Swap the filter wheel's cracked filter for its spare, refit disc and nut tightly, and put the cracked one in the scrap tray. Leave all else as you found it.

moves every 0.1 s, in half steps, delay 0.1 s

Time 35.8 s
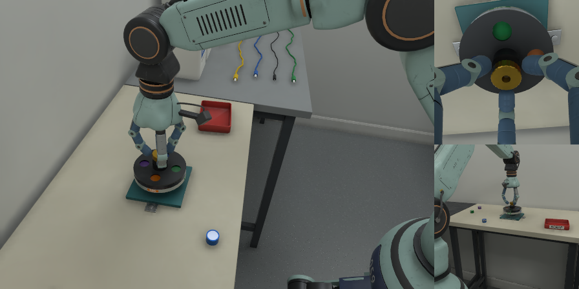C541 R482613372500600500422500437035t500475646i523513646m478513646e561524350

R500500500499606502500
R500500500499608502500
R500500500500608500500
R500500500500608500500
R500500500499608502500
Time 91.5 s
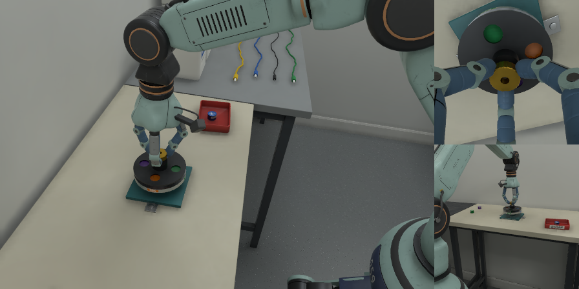C541 R482614372500600500413500450023t500480646i516509645m483509645e561524350

hold
R502502501500510500500
R502502501500522500500
R502502501500536500500
R502502501499552502500
R502502501499570502500
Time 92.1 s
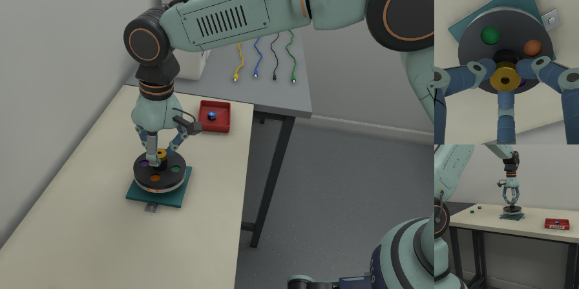C541 R482614372500600500407500464022t500480645i516509645m483509645e561524350

R502502501498586499500
R502502501498596499500i484487490m515488491
R502502501499602502500
R503502500499604502500
R503502500500604500500
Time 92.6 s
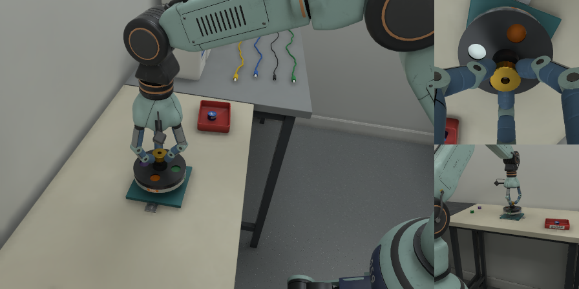C541 R482614373500600500409500542022t500480645i516509645m483509645e561524350

R501502498498604499500
R501502498497604500500
R501502498499604502500
R501502498500604500500
R501502498500604500500
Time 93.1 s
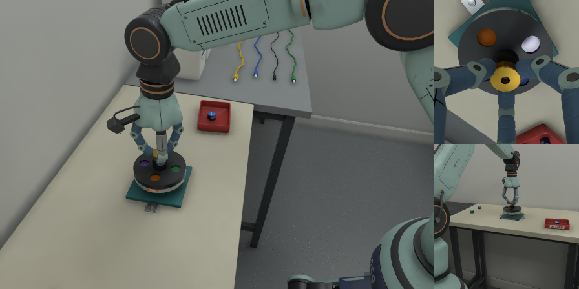C541 R482614373500600500482500598022t500480645i516509645m483509645e561524350

R500502497500604500500
R500502497499606502500
R500502497499604502500m514487491
R500502497498604499500
R500502497498604499500
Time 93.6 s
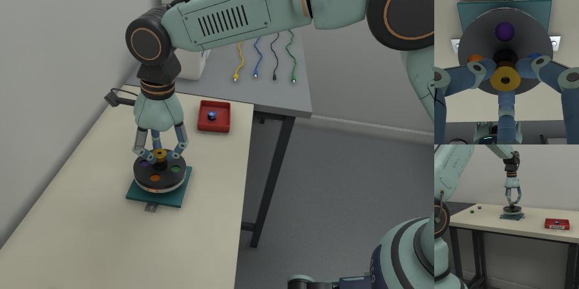C541 R482614373500600500571500570022t500480645i517509645m483509645e561524350

R498502499499602502500
R498502499499594502500
R497502497500560500500
hold
hold
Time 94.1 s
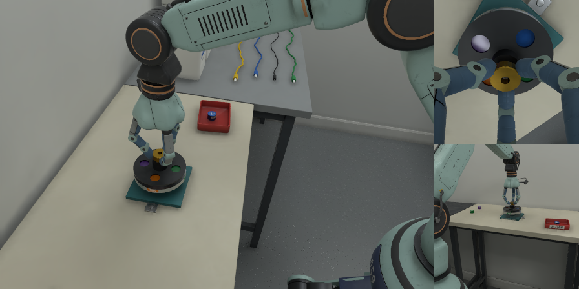C541 R482614373500600500600500495022t500480645i517509645m483509645e561524350

hold
R500500500
hold
hold
Ri483488490m513487492
R500500500
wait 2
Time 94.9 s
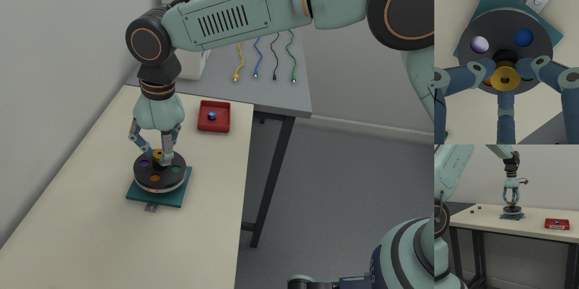C541 R482614373500600500600500493023t500480646i516509645m483509645e561524350

hold
R498502499500498500500t500511495i488492493m510491494
R496502499500496500500t500503499i496497499m503497499
R496502499500494500500t500499500i501500500m499501500
R498502499500490500500t500496500i503501500m497501500
R498502499500478500500
